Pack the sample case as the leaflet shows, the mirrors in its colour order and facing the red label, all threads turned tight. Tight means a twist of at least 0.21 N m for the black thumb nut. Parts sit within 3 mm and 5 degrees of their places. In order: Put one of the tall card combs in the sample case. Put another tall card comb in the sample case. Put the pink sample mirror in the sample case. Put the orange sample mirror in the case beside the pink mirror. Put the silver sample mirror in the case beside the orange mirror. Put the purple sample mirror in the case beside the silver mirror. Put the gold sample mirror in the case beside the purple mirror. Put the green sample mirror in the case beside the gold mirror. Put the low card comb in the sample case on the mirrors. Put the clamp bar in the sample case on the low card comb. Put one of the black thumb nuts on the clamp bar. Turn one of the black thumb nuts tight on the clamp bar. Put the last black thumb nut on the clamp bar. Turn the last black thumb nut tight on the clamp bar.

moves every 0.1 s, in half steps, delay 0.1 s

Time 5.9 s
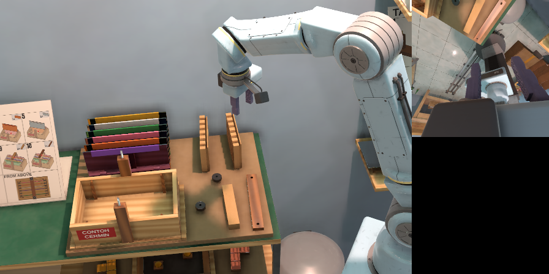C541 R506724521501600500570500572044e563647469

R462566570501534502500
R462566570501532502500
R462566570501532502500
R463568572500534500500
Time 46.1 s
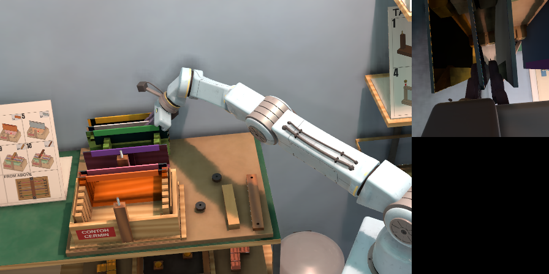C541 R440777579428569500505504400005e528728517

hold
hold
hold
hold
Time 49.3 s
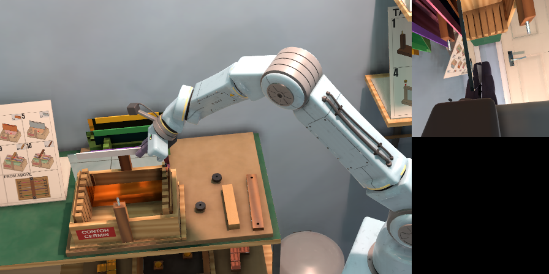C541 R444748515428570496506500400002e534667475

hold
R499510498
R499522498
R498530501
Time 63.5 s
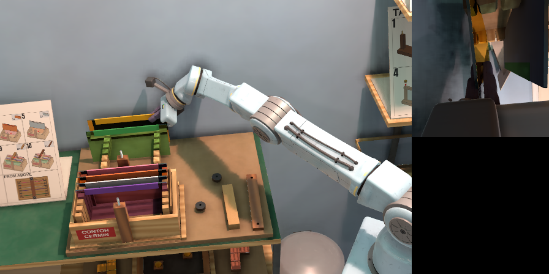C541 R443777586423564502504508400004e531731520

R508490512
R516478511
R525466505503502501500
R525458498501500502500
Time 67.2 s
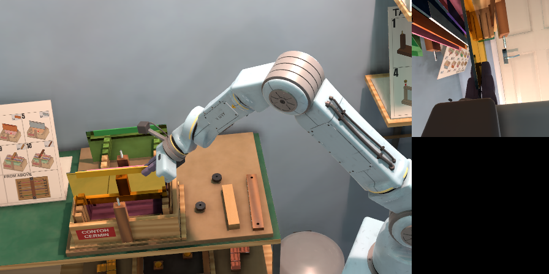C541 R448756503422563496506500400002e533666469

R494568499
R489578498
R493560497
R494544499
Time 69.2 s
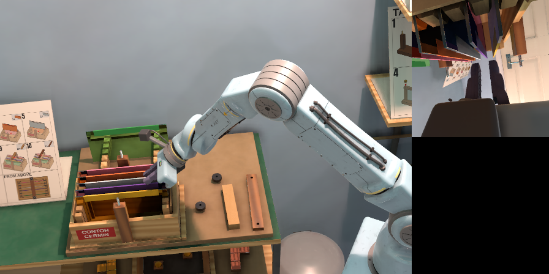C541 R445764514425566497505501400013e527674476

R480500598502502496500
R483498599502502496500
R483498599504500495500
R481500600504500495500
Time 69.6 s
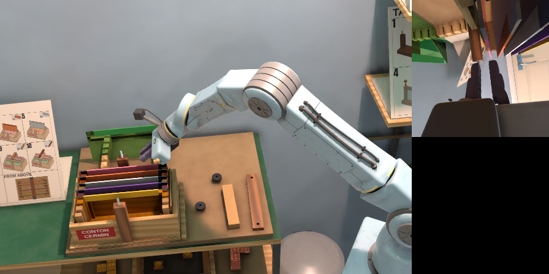C541 R441764536427568499505503400013e525684486

R480500598502502496500
R481498596502502496500
R483498595502502496500
R486500581502502496500
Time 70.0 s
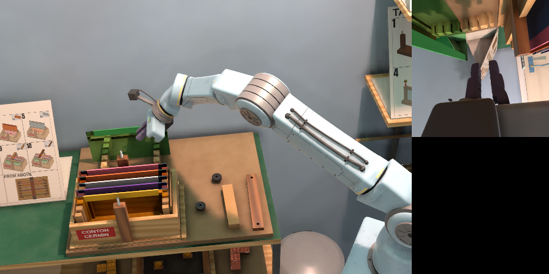C541 R437764557430571501503504400013e522699497

R488500558
R491498534503500501500
hold
hold
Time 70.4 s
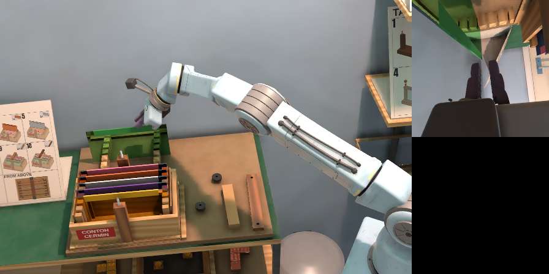C541 R436764566430572502503506400013e521708503

hold
R500500500
R499500503
R498504518501500497500
R495512532501500494500
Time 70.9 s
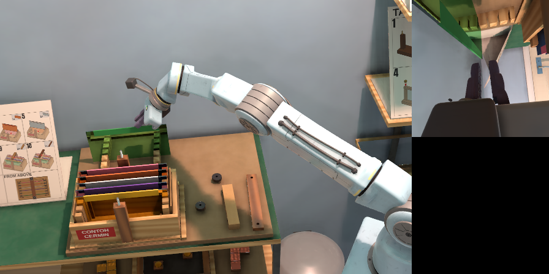C541 R436764566430572502503506400013e521710504

R495524532500502496500
R494534523500500496500
R495542510
R497548502
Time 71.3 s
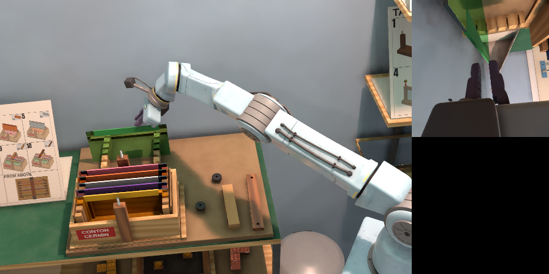C541 R434770572433575502503506400013e523725510

R498536494498498501500
R500528493496498500500
R502516496
hold
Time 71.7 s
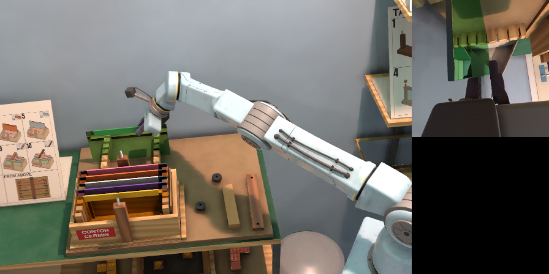C541 R434777571433574500504504400013e522728511

hold
R500500500500500500487
hold
hold
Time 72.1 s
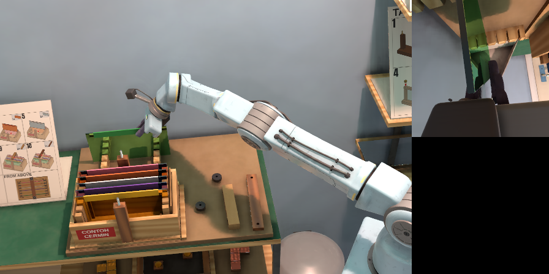C541 R434777571433574500504504400005e522727511

hold
hold
hold
hold
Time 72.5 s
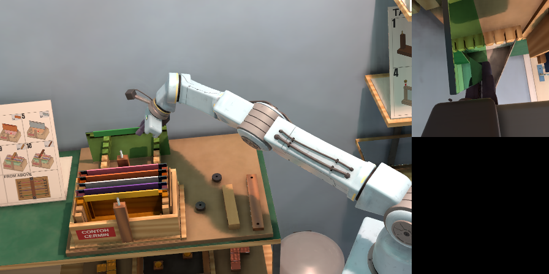C541 R434777570433575498506502400002e522728511

hold
R504488509
R510474508
R514454500503502501500
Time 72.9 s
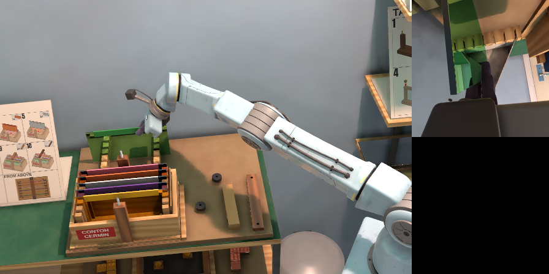C541 R435775570434575497506502400002e522725510

R514442496503500501500
R508424495
R505406497501500502500
R512392500
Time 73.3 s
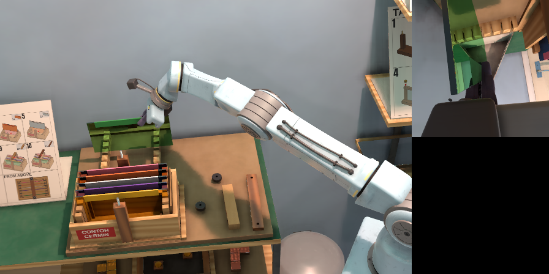C541 R437763569434575498506503400002e523712508

R518390498498500501500
R519398478e507428470
R514410455
R505440427
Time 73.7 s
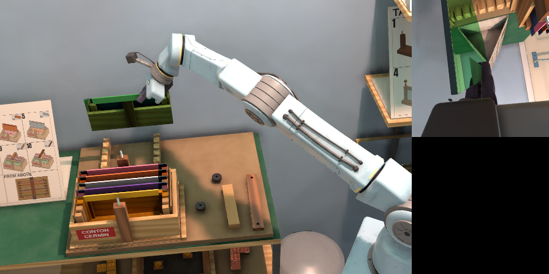C541 R441740566433574498506502400002e525697501

R502472408
R497490395497500499500
R495494389
R495496389
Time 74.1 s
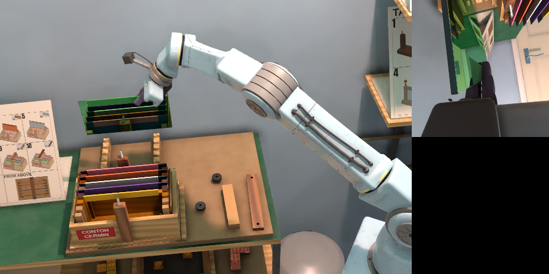C541 R441734543433574497506501400002e526679483

R496496386
R496494386
R495496389
R495498389498500501500
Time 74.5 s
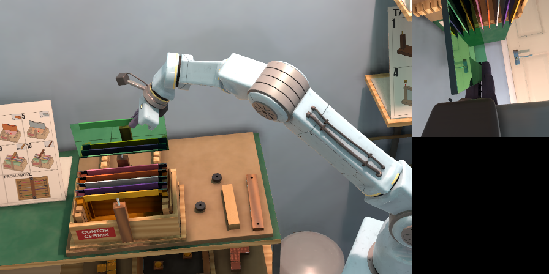C541 R440734522433574497506501400002e529669466

R496502391e513472432
R497528404
R497558426
R499568458
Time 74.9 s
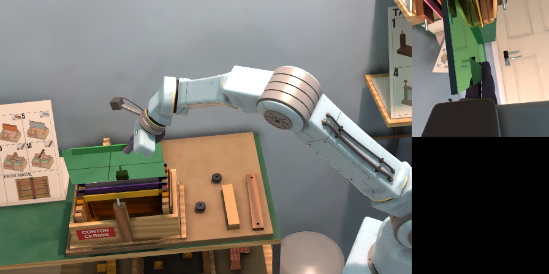C541 R439738499433574497506501400002e530665454

R499556484
R501532497
hold
hold
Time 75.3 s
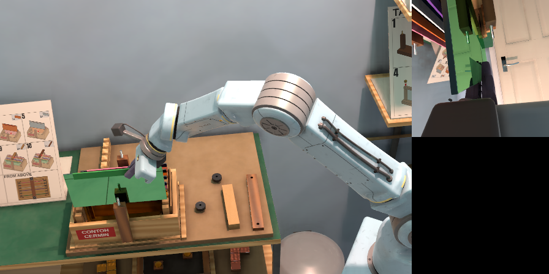C541 R439748496433574497506501400002e528667455

hold
R500500500498500501500
hold
R501504502
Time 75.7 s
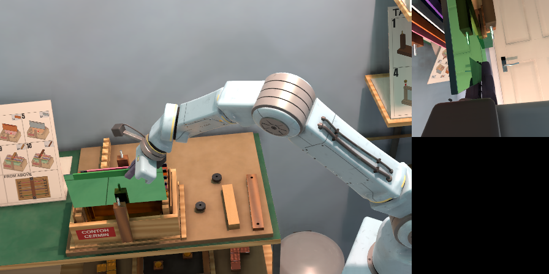C541 R439748496433574496506500400002e528667455

R500512504
R499522506498500501500
R499528503
R500534500
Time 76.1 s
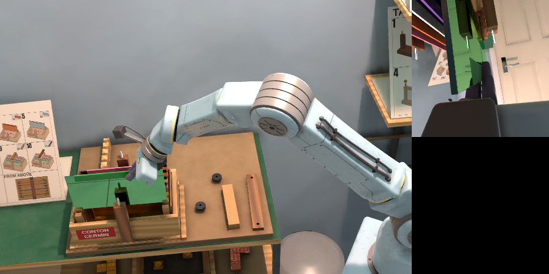C541 R439752497433574496506500400002e527669457

R502546499500500500500
R500556500
R498566501
R500562500
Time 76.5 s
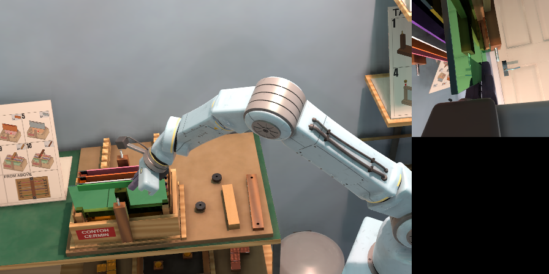C541 R439763496433574496506499400002e522674459

R500554500
R500542500
R500530500
R500520500
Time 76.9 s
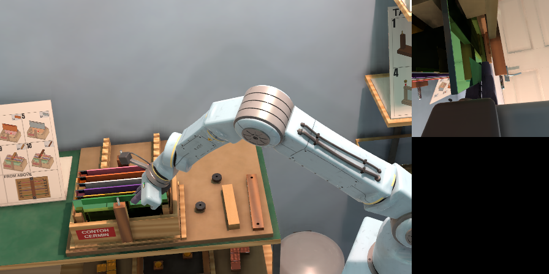C541 R439774496433574496506499400002e519680461

hold
hold
R500504500500500500510
R500504500500500500507
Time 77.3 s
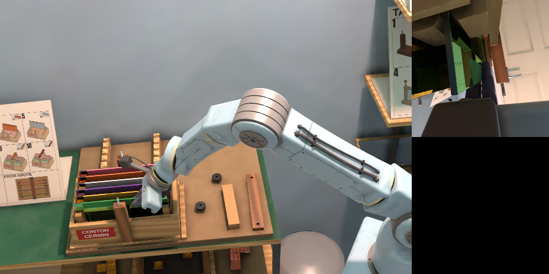C541 R439775496433574496506499400002e518680461

hold
hold
R500498500
R500482500
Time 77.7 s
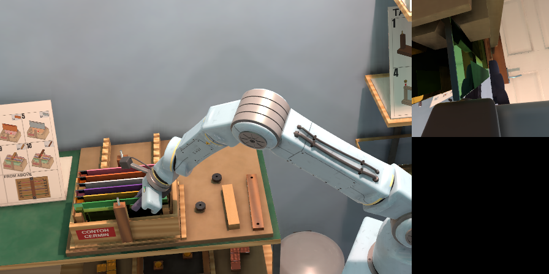C541 R439775496433574496506500400013e518680461

R502460503502498499537
R519452504516484492500
R541460504536466482500
R568484506548452471500
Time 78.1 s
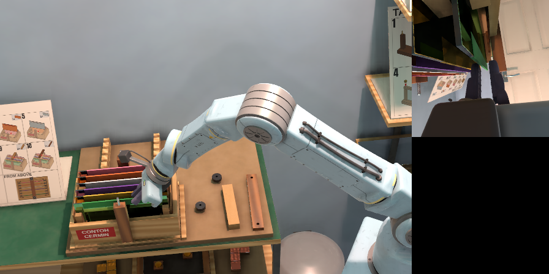C541 R441768497437577497514507401013e523674459

R592506510554442465500
R605520511552436462500e520474473
R609522510548432460500e518478472
R608522509542430458500e514482474
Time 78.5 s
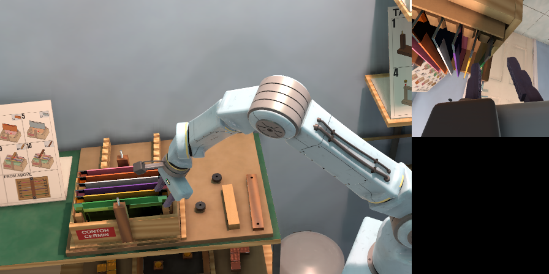C541 R461769499458590505559532426050e528667454

R606520510538428456500
R607524512533428455500
R606528510529428453500
R593548511522438457500
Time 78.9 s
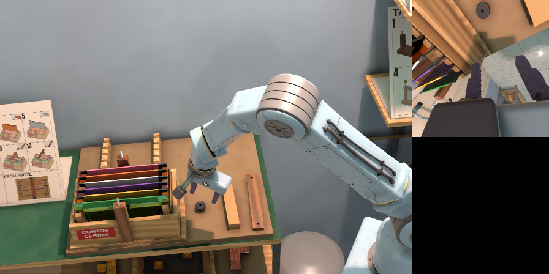C541 R484773501482597515595521477050e530665450

R571574507513450465500
R544576505506470477500
R518560502
R504534500
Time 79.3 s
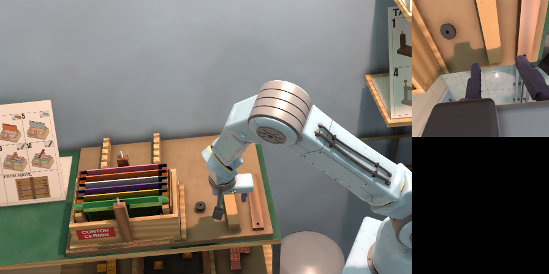C541 R497787503498598521600500509050e524671453

R500512500
hold
hold
R502512499
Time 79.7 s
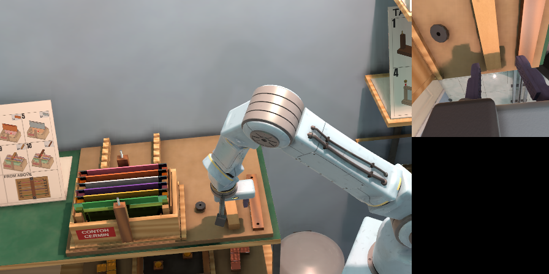C541 R497790502498598521600500509050e523672453

R504526500500498500500
R504540500
R504546500
R504538500
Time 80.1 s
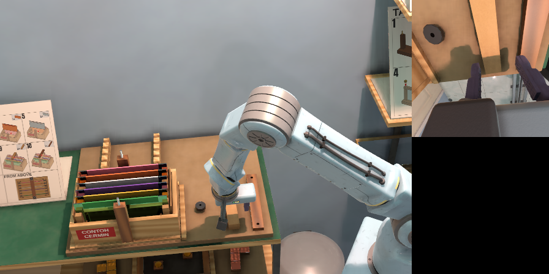C541 R498796502498598521600500510050e520677457

R504526500
R503512501
hold
R500500500
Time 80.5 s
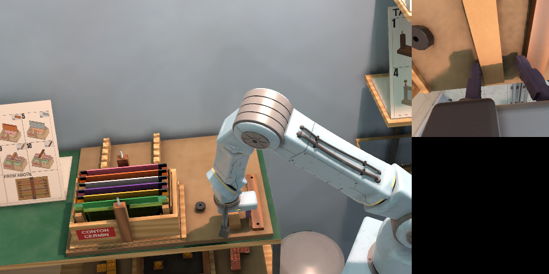C541 R499801502498598521600500510050e519679459

R500500500500500500460
R500500500500500500460
R499500498500500500460
R499500498500500500460
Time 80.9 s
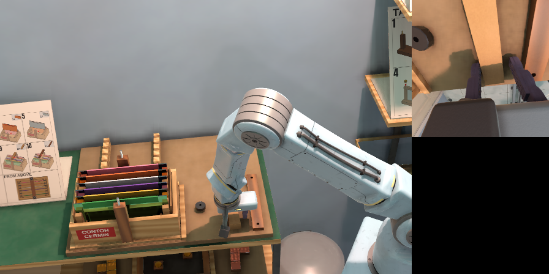C541 R499801502498598521600500510029e519679459

R500500500
hold
hold
hold
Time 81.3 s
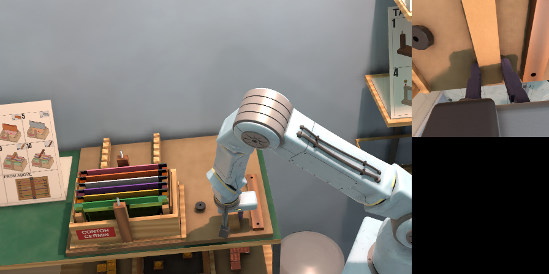C541 R499801502498598521600500510028e519679459

R500478500
R500454500
R500428500
R500412500
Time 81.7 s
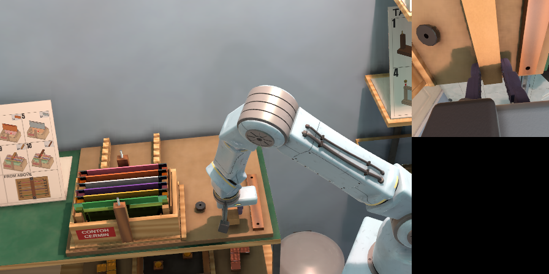C541 R498792502498598521599500510028e523673455

R494402499
R484402498500502500500
R454416499
R424436497500502500500
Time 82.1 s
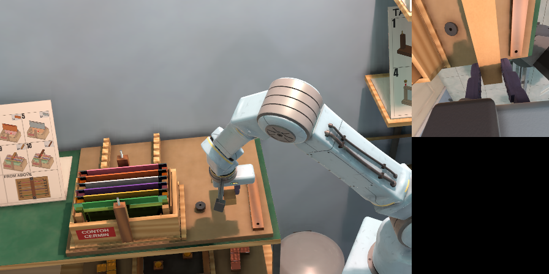C541 R494771502498598521600501509028e531664446

R404462495
R394478495
R392486496500502500500
R392488496
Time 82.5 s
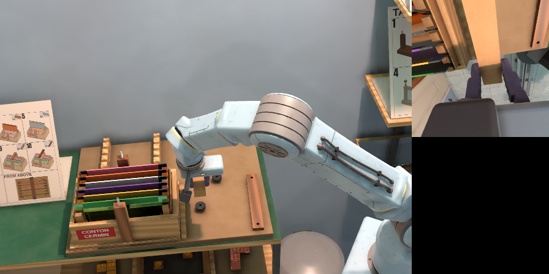C541 R472765501499598521600500507028e523672442

R394488495
R394488495
R399488494
R404488495500502500500
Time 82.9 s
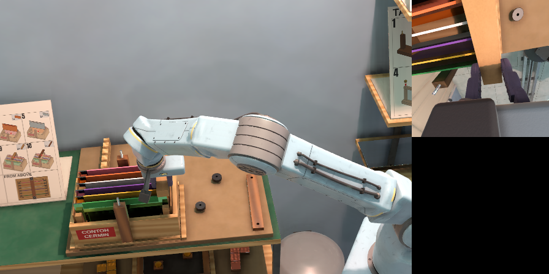C541 R449762500499598521600499507028e513685445

R417490497
R427492497499500503500
R437492498499500503500
R445496500
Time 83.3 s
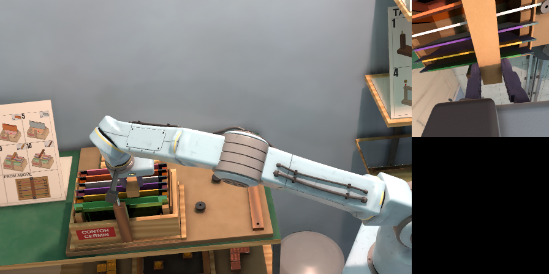C541 R433760499499598521600500506028e506700453

R457510499
R470518498
hold
hold
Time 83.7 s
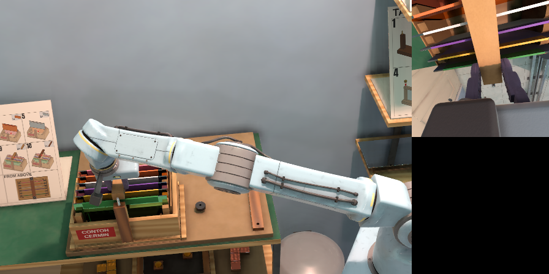C541 R426762499499598521600500506028e503710459

R500498500
hold
hold
R502508503
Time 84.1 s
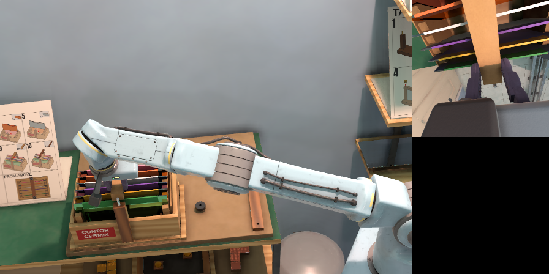C541 R426762499499598521600500506028e503711459

R503520508
R502526506
R501526502
R500524500
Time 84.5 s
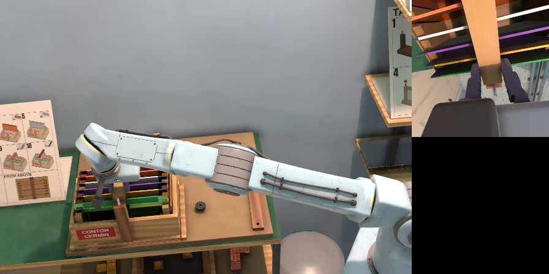C541 R427767500499598521600500506028e503711458

R500522500
R500514500
hold
hold
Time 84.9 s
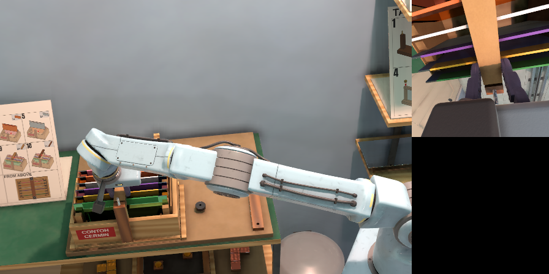C541 R427769500499598521600500506028e502712458

hold
R500506500498500501515
hold
hold
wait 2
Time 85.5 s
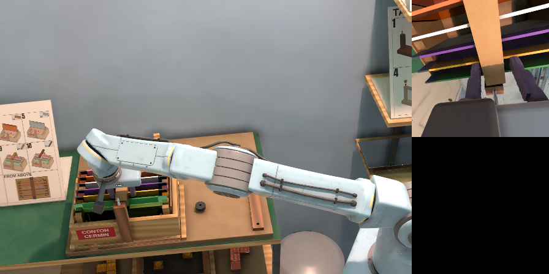C541 R427770500498598520600500506043e503712458

hold
R498488501
R497468502
R508460502500500500506
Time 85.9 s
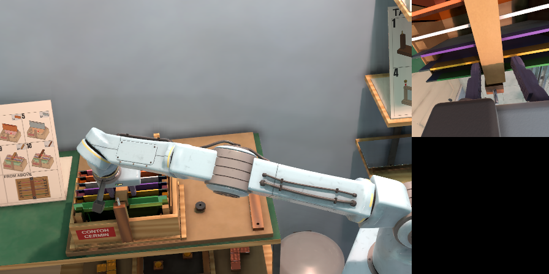C541 R426767500498598520600500506044e503712459

R530472502
R544484502500502500500
R552492502
R564502506e523438459
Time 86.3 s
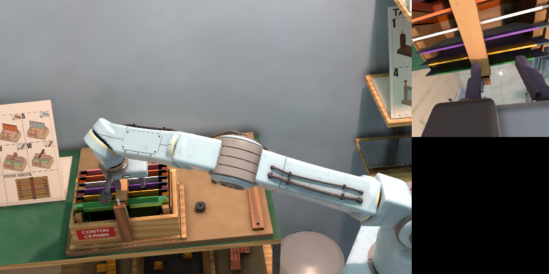C541 R435763501498598520600501505050e507698453

R575510506e529438460
R585514507
R598518508
R608520509502502499500
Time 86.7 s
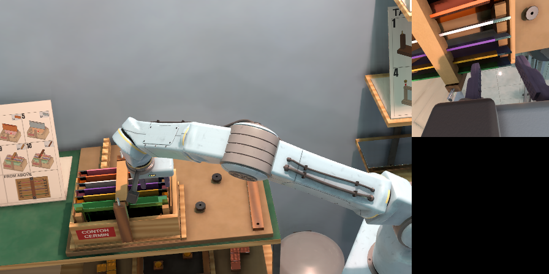C541 R453766502498598520600501505050e514684446

R611520509
R611520509
R611520509
R609522510
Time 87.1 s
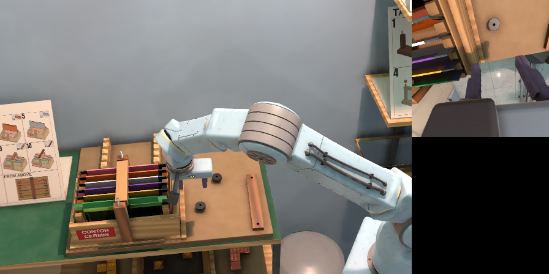C541 R480771504498598521600501505050e523672445

R609522510501502497500
R612522511
R608524509
R601538509500502500500
